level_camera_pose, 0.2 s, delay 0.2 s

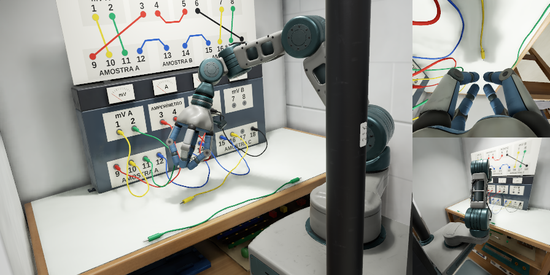R -94 323 884, -37 88 -29, -5 -33 -94, 19, tips 0 -19 158, 19 0 158, 0 19 158, -19 0 158. Base. Camera 441, -3 28 96, 99 10 0
R476581471463588471495467406019t500500500i500500500m500500500r500500500 B500500500

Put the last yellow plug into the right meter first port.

R475592469466589468504467406020r499500500
